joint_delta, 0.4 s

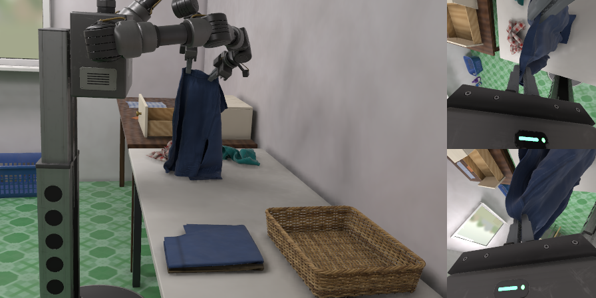R joints 100 -18 -106 55 -26 54 13, 453 280 429, -49 64 -60, -12 -72 -68, 4. L joints 141 16 -125 138 -70 33 12, 356 273 459, -5 46 -89, -3 -89 -45, 10. Torso joints 851. Base. Camera 246 -1867 666, 12 96 -24, 99 -11 6

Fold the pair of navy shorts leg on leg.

R483493450448511537463500 L445472479458513438512497 B500500500
